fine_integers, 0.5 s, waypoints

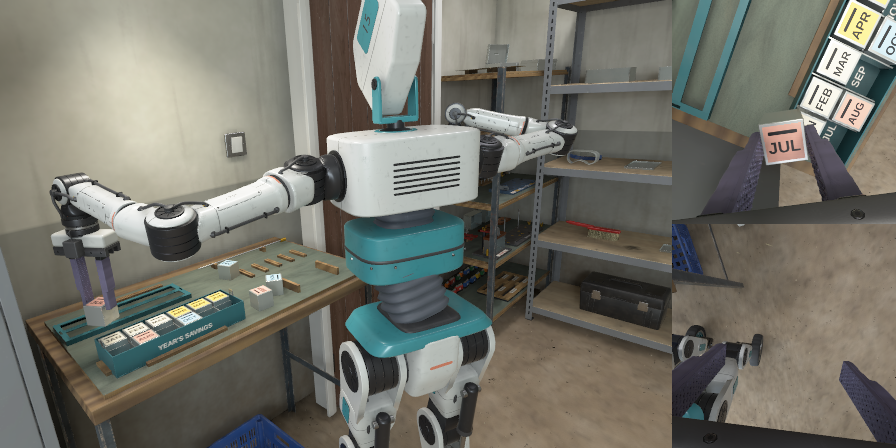R 288 -330 219, 0 0 -100, 0 -100 0, 128. L 167 704 142, 0 1 -100, -56 -83 -1, 46. Base. Camera -864 523 566, 89 -34 -29, -37 -93 -6
28815,-33012,21887,-31410,11,9,12800,16681,70450,14206,-29965,9217,-22,4621,0,0,0

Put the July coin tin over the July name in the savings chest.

28827,-33021,21895,-31407,10,2,12800,10891,67983,14290,-31308,-2863,9,3721,-4,2,1
